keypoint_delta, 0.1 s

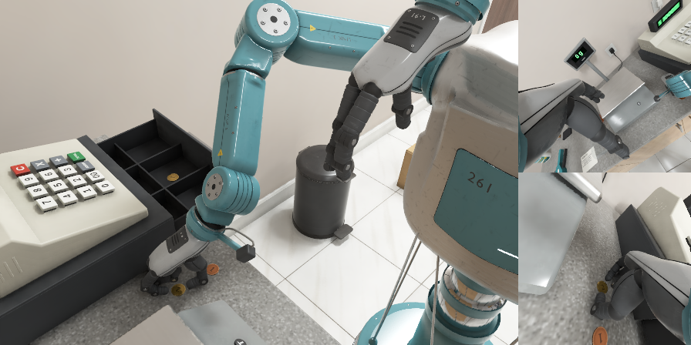R -140 656 458, -1 100 0, -96 -1 -28, 17, tips 17 25 106, 17 69 108, 7 43 75. L 120 280 385, 0 100 0, 74 0 67, 96, tips 15 12 123, 21 -106 124, 4 -106 125. Camera 652, 0 65 76, 100 0 0

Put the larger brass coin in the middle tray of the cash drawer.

R500501500494499498507499502t501505500i501495500m500500500 L500500500
